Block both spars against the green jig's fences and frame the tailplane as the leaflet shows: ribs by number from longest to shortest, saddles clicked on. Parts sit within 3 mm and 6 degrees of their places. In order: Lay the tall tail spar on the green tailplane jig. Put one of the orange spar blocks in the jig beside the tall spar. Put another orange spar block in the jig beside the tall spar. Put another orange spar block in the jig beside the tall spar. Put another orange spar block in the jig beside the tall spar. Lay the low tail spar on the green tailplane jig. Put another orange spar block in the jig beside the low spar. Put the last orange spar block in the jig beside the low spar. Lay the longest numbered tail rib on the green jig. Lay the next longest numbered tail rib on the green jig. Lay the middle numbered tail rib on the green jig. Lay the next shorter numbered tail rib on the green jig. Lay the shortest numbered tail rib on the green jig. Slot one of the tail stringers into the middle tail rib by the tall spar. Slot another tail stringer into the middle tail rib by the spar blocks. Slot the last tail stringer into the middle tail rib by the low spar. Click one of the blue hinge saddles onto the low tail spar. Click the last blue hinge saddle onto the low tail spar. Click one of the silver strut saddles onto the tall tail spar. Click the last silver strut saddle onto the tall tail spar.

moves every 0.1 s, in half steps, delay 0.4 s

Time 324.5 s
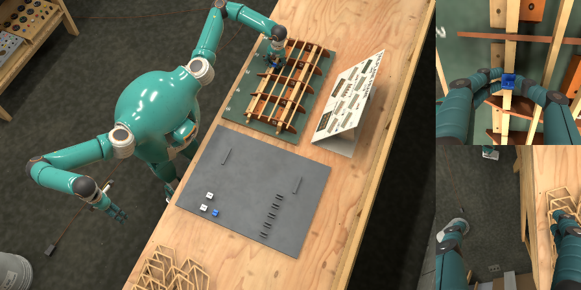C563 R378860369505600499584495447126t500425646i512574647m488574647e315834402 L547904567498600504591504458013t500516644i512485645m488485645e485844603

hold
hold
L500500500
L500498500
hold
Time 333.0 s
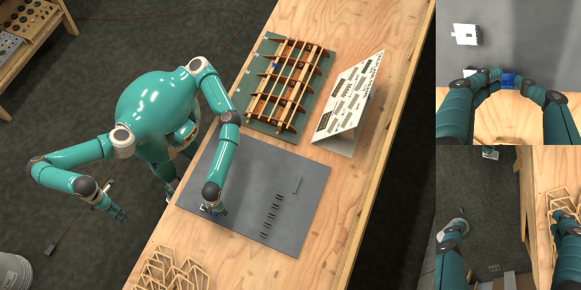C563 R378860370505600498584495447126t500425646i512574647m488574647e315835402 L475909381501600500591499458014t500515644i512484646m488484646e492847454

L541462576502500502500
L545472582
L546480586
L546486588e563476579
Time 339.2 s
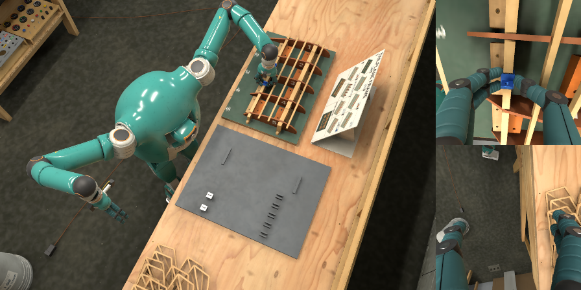C563 R378860370505600498584495447126t500425646i512574647m488574647e315835402 L535904540496600502591504458014t500515644i512484646m488484646e494841598

L500500500500500502500t500481491i500516494m500516494
Lt500494497i500506498m500506498
Lt500501500i500499500m500499500
L498498500t500502500i500498500m500498500
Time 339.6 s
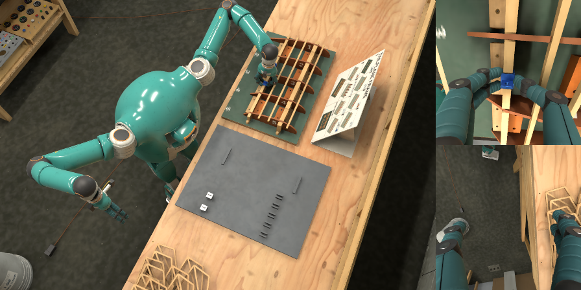C563 R378860370505600498584495447126t500425646i512574647m488574647e315835402 L535904540496600502591504458014t500515644i512484646m488484646e494841598

L498484500502498500500t500502500i500497500m500497500
L498470498t500503500i500496500m500496500
L495462480500500500500t500507500i500494500m500494500
L490460458t500507501
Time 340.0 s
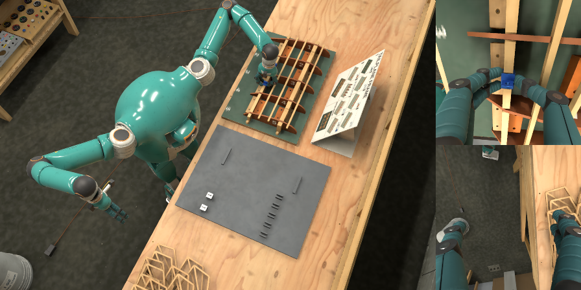C563 R378860370505600498584495447126t500425646i512574647m488574647e315835402 L535904540495600502591505458015t500516644i512484646m488483646e494841598

L481468431
L476480411i500498500
L474490401
L472496397498500500500t500501500
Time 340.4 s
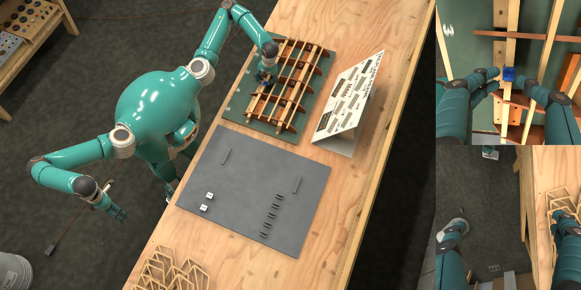C563 R378860370505600498584495447126t500425646i512574647m488574647e315835402 L534898538496600503591505459025t500520645i512479647m488478646e495840598

L468498397
L468500397
L466500396e566484407
L464500394498500498500
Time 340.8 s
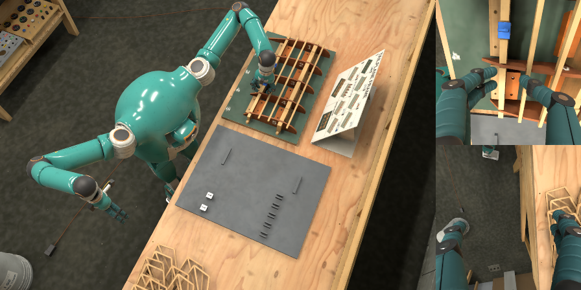C563 R378860370505600498584495447126t500425646i512574647m488574647e315835402 L530893520496600503591505459033t500525645i512475647m488475646e508838588

L462500396
L460502398
L458500400
L456500400
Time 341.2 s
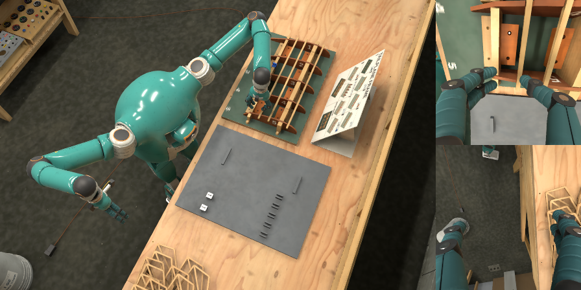C563 R378860370505600498584495447126t500425646i512574647m488574647e315835402 L523893497496600503591505459034t500526645i512475647m488475646e525835570

L452500402e511486388
L450500404498502498500
L448500404
L446502406498500500500
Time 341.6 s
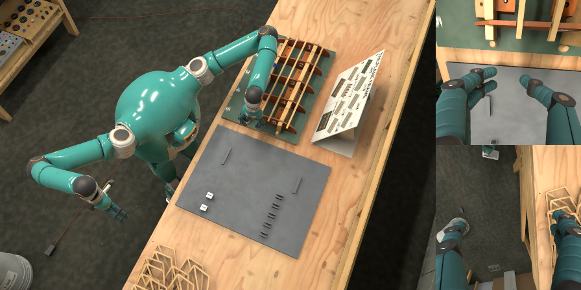C563 R378860370505600498584495447126t500425646i512574647m488574647e315835402 L516893477497600503591504459034t500526645i512475647m488475646e535832545

L444500408
L444500410
L444502414
L443504418498500498500e458496412
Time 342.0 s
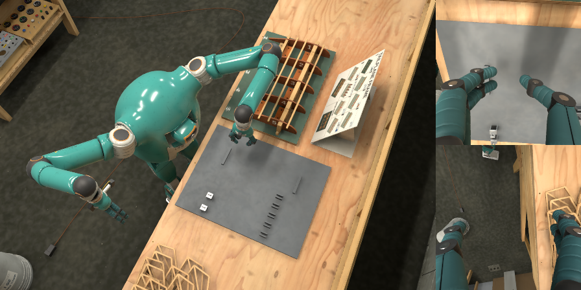C563 R378860370505600498584495447126t500425646i512574647m488574647e315835402 L504893453498600502591502458034t500526645i512475647m488475646e535830519

L445506422e453496418
L445508426
L447510428
L449512430
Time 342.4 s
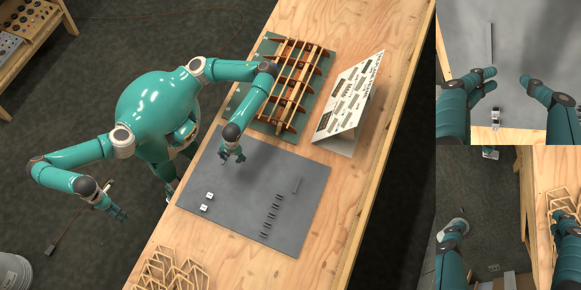C563 R378860370505600498584495447126t500425646i512574647m488574647e315835402 L492893433498600502591502458034t500526645i512475647m488475646e529830496

L451518436
L454524444
L464530454498500498500
L475534465
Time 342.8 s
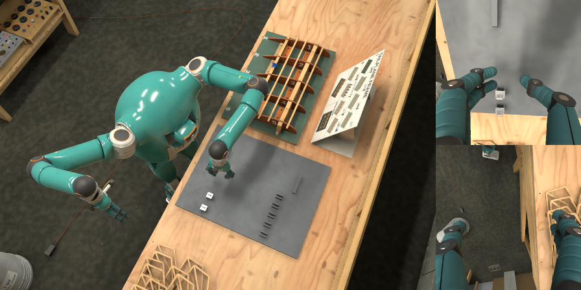C563 R378860370505600498584495447126t500425646i512574647m488574647e315835402 L480895416499600502591501458034t500526645i512475647m488475646e518830478

L487530481498500500500
L494526494
hold
L500504500
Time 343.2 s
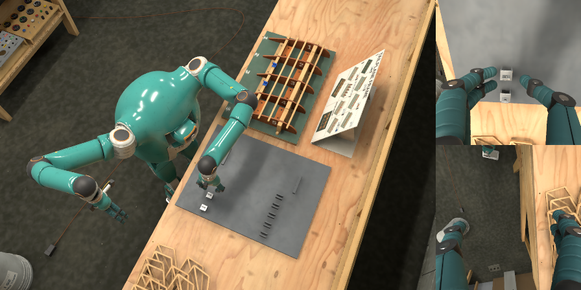C563 R378860370505600498584495447126t500425646i512574647m488574647e315835402 L471900403500600502591501458034t500526645i512475647m488475646e508834466

hold
hold
L500516500
L500532500498502500500
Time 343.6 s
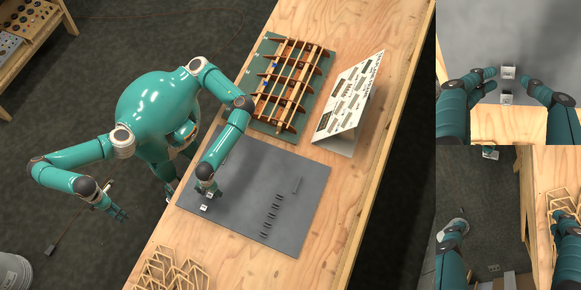C563 R378860370505600498585495447126t500425646i512574647m488574647e315835402 L469905401500600501591500458034t500526645i512475647m488475646e506837464

L500534500
L500524500
L500514502
hold
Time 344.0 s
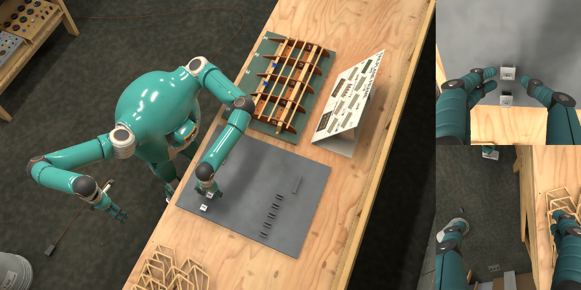C563 R378860370505600498584495447126t500425646i512574647m488574647e315835402 L469907401500600501591500458034t500526645i512475647m488475646e506838464

L500500500
hold
Lt500496500i500504500m500504500
Lt500495500i500505500m500505500
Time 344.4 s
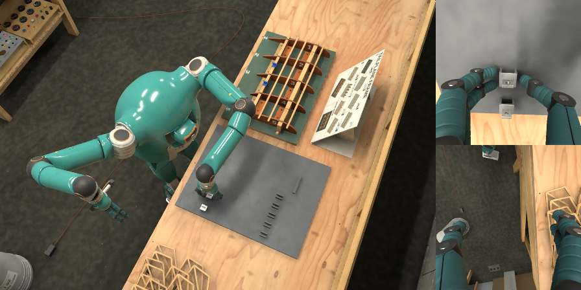C563 R378860370505600498584495447126t500425646i512574647m488574647e315835402 L469912401500600500590500457034t500526645i512475647m488475646e507841463

Lt500495500i500505500
Lt500495500i500505500m500505500
Lt500496499i500503499m500503499
Lt500486494i500511496m500510496
Lt500477489i500518493m500517493
Lt500476488i500519492m500519492
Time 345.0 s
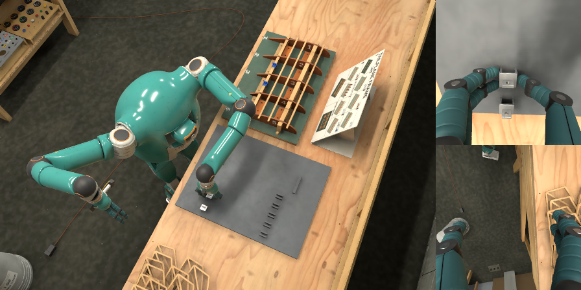C563 R378860370505600498584495447126t500425646i512574647m488574647e315835402 L469912401500600500591500458025t500522645i512479647m488479646e507841463

Lt500475488i500520492m500520492
hold
hold
Li500521492
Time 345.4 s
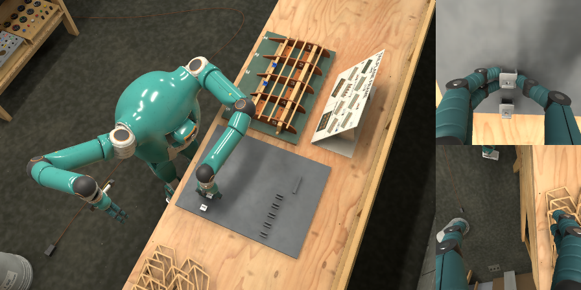C563 R378860370505600498584495447126t500425646i512574647m488574647e315835402 L469912401500600500591500458021t500519644i512481646m488481646e507841463

L500498500
L500492500
L502480500
L504464504
L507452512
L519442529
L534436547
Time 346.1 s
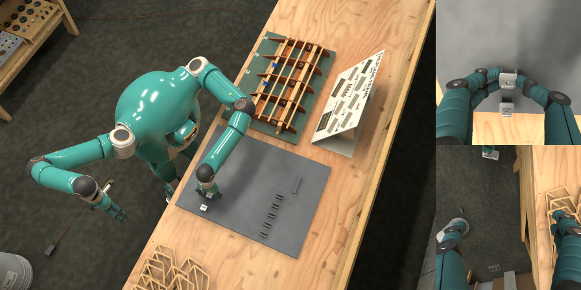C563 R378860370505600498584495447126t500425646i512574647m488574647e315835402 L469911401500600500591500458020t500518644i512481646m488481646e507840463

L545446564
L553458572502500502500
L557470578
L561480583
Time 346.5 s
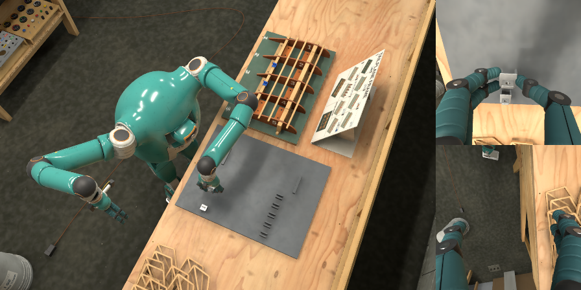C563 R378860369505600499584495447126t500425646i512574647m488574647e315835402 L472899405500600500591499458020t500518644i512481646m488481646e509835467

L562486585
L562490587e544492594
L562496589e540494602
L564498589
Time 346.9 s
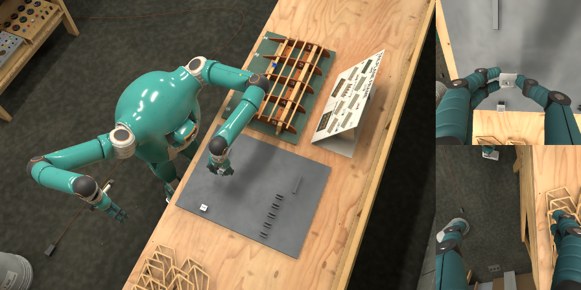C563 R378860370505600499584495447126t500425646i512574647m488574647e315835402 L482891419499600500591501458020t500518644i512481646m488481646e521829483

L564500589
L564498589
L564500589
L564500589
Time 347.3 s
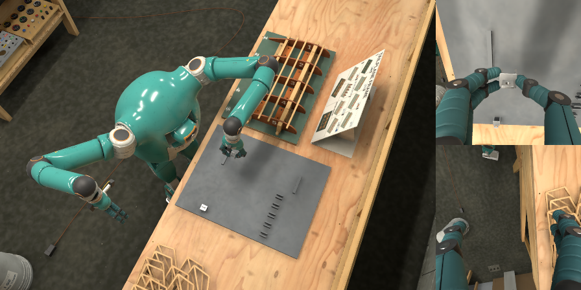C563 R378860370505600499584495447126t500425646i512574647m488574647e315835402 L497889441499600500591501458020t500518644i512481646m488481646e531827504

L564500589502500502500
L566500591e484508605
L566500591
L564498589
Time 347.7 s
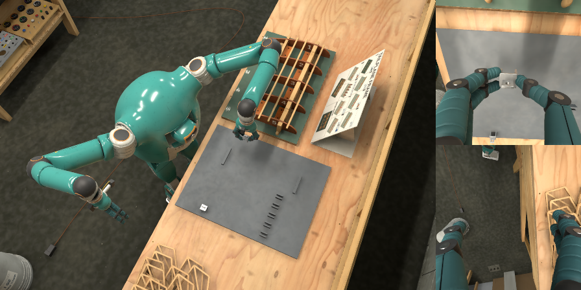C563 R378860370505600499584495447126t500425646i512574647m488574647e315835402 L511889461499600500591501458020t500518644i512481646m488481646e536830528

L564500589
L564500589
L564500589502500500500
L564500591
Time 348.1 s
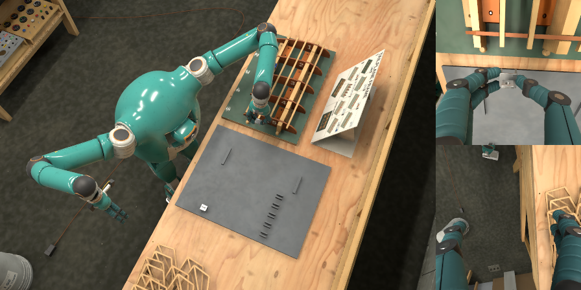C563 R378860370505600498584495447126t500425646i512574647m488574647e315835402 L523889478498600500591502458020t500518644i512481646m488481646e533832552

L564500589
L566500589
L564500589
L564500591502500500500
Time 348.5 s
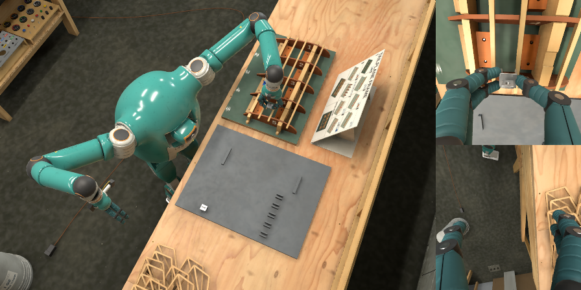C563 R378860370505600499584495447126t500425646i512574647m488574647e315835402 L539889501497600501590503458020t500518644i512481646m488481646e524835571

L564500589
L564500589e483508519
L564500589
L564498589
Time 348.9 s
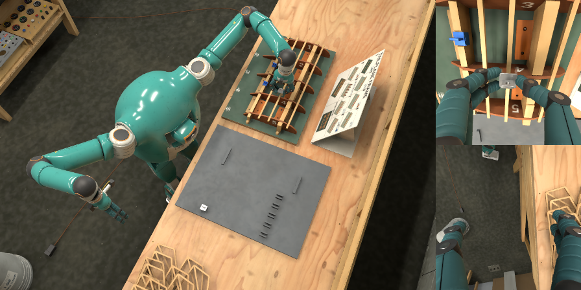C563 R378860370505600498584495447126t500425646i512574647m488574647e315835402 L551889518497600501590503458020t500518644i512481646m488481646e516836582

L564500591
L564500589502500500500
L566500587t500476489m500521492
L564500587
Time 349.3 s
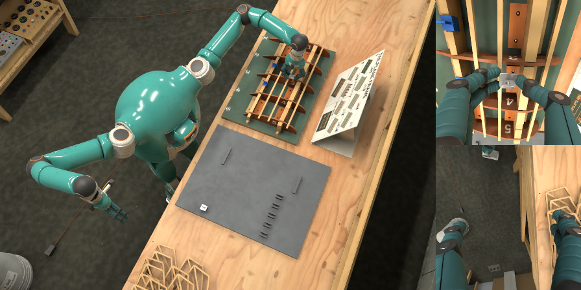C563 R378860370505600498584495447126t500425646i512574647m488574647e315834402 L566889541496600501590504458020t500518644i512481646m488481646e511838586

L559500581
L553502572
L544506558
L534508543
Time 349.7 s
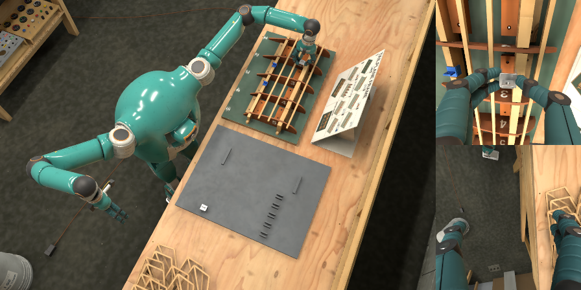C563 R378860370505600498585495447126t500425646i512574647m488574647e315834402 L580889561496600502590505458020t500518644i512481646m488481646e513837585

L523512527
L511514514
L506510506
L502504500
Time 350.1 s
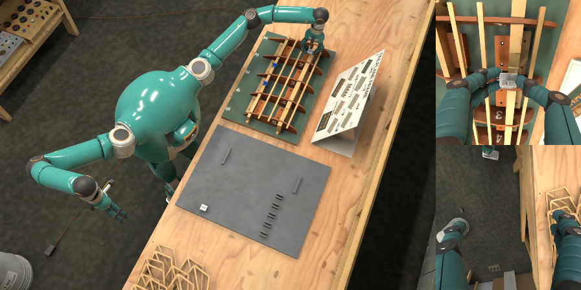C563 R378860370505600498584495447126t500425646i512574647m488574647e315834402 L590890576496600502590505458020t500518644i512481646m488482646e518838580

hold
hold
L502504500
L504508498
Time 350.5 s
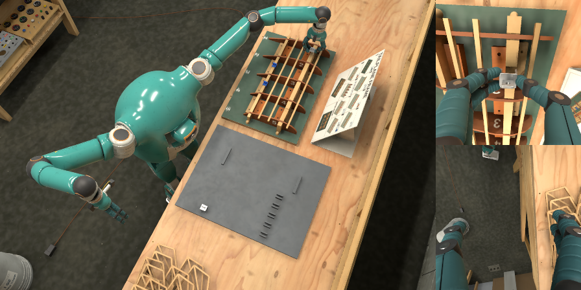C563 R378860370505600498584495447126t500425646i512574647m488574647e315834402 L593892579496600502590504458020t500518644i512481646m488482646e521839577

L504512498498500500500
L502512498
L500512500
L500514500
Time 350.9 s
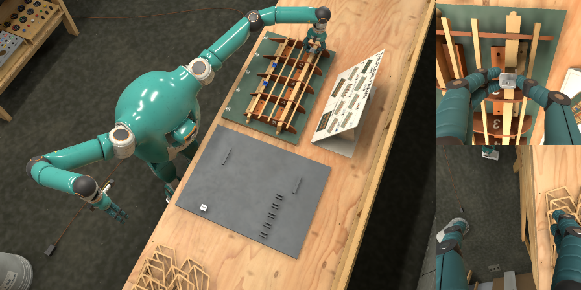C563 R378860370505600498584495447126t500425646i512574647m488574647e315834402 L593892579496600502590504458020t500518644i512481646m488482646e521839577

L500516500
L500518500
L500516500
L500514500
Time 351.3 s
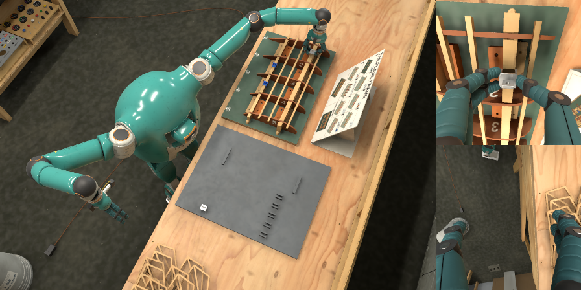C563 R378860370505600498584495447126t500425646i512574647m488574647e315834402 L594895578496600502590504458020t500518644i512481646m488482646e521840577

L500518500
L500522500
L500522500
hold
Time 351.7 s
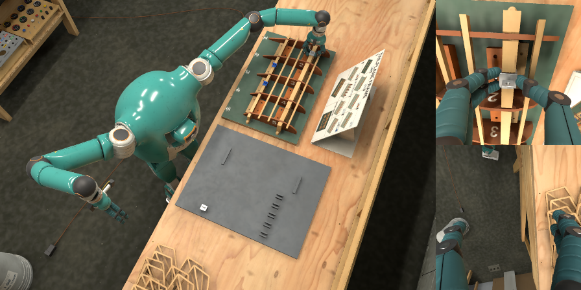C563 R378860369505600498584495447126t500425646i512574647m488574647e315834402 L594898578497600501591504458020t500518644i512481646m488482646e521840577

L500514500
L500510500
L500506500
L500502500
hold
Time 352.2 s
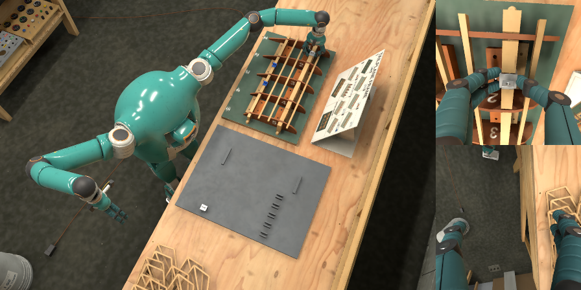C563 R378860369505600499584495447126t500425646i512574647m488574647e315834402 L594898578497600501591503458019t500518644i512482646m488482645e521840577

hold
hold
L500500500
L500498500
hold
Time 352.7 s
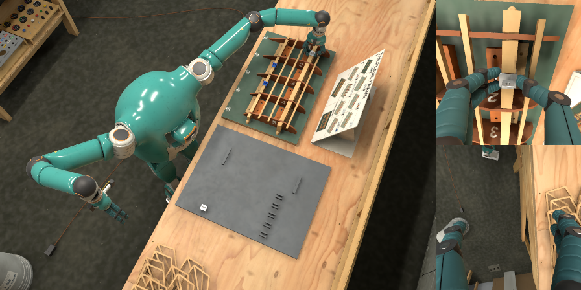C563 R378860370505600499584495447126t500425646i512574647m488574647e315835402 L594898578497600502591504458020t500518644i512481646m488482646e521840577

hold
L498498500t500487495i500510497m500510497
Lt500499500i500501500m500501500
Lt500501500i500499500m500499500
L498496500500500502500t500502500i500497500m500497500
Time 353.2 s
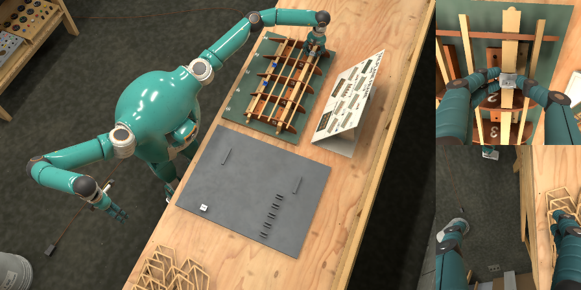C563 R378860370505600498584495447126t500425646i512574647m488574647e315835402 L594898578496600502590504458020t500518644i512481646m488482646e521840577

L498484502t500503500i500496500m500496500
L496472498
L483468477
L468472455t500502500
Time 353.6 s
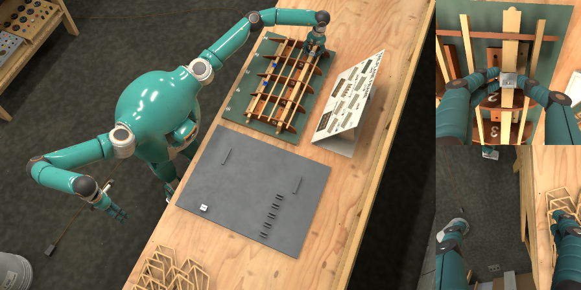C563 R378860370505600498584495447126t500425646i512574647m488574647e315835402 L593898578496600502590504458023t500520645i512480647m488480646e521840577

L453484432t500502500i500499500m500499500
L441494417t500502500m500499500
L438500411i500499500m500499500e471502527
L436500409498500500500e479506521
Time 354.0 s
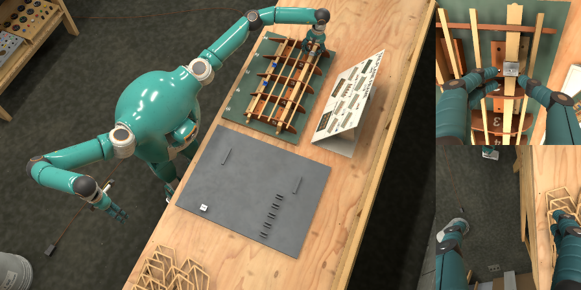C563 R378860370505600498584495447126t500425646i512574647m488574647e315834402 L591892575496600501590504458030t500523645i512476647m488477647e520839578

L436500407
L436500409
L436502407t500501500
L438502409500500500500
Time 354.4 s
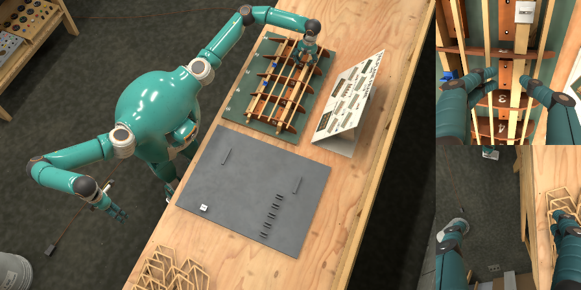C563 R378860370505600499585495447126t500425646i512574647m488574647e315835402 L579891557497600502590504458033t500525645i512475647m488476647e513838585

L438500409
L436500409
L436502407
L438502409
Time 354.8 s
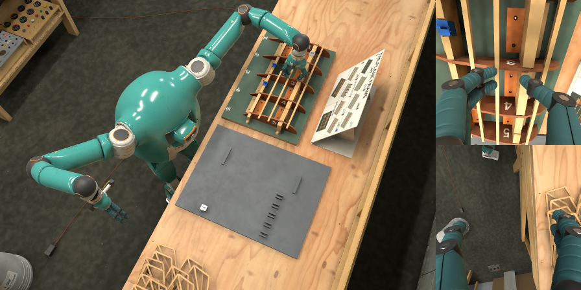C563 R378860370505600498584495447126t500425646i512574647m488574647e315835402 L565891537497600502590503458033t500526645i512475647m488475647e512838586

L436500409
L436500409498500500500
L438500409
L438500409e539488434
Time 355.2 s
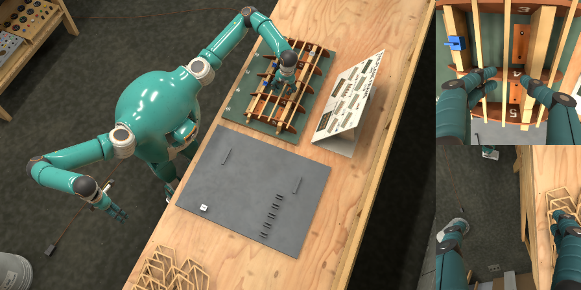C563 R378860370505600498584495447126t500425646i512574647m488574647e315835402 L551891517498600502590503458034t500526645i512475647m488475647e516837582

L436500409e537482422
L436500409
L438502409
L438500409498502500500
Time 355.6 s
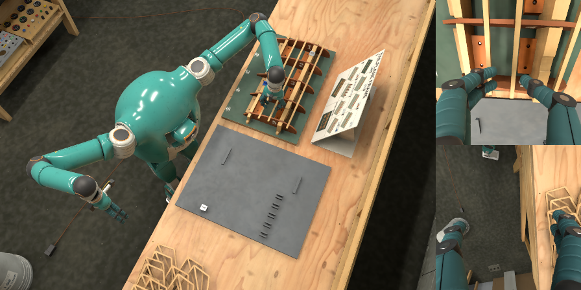C563 R378860370505600498584495447126t500425646i512574647m488574647e315835402 L538891496498600501590502457034t500526645i512475647m488475647e525836571

L436500409
L436500409e512486394
L438500409e503484392
L438500409
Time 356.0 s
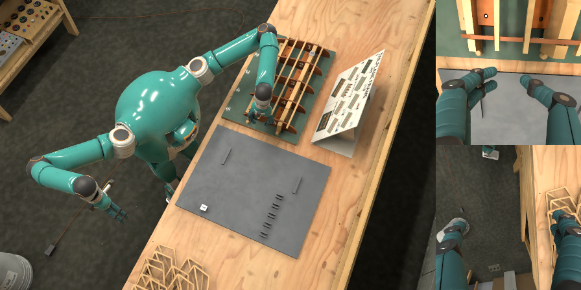C563 R378860370505600498584495447126t500425646i512574647m488574647e315835402 L524891476498600502590502457034t500526645i512475647m488475647e533833552

L436500409
L436504409
L436500409498500498500
L436500409
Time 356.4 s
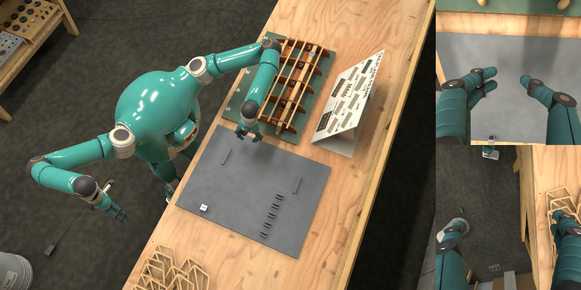C563 R378860370505600498584495447126t500425646i512574647m488574647e315835402 L510891456498600501590502457034t500526645i512475647m488475647e536830528

L438500411
L438500413e450496408
L440502415e446498414
L441506417e443504420
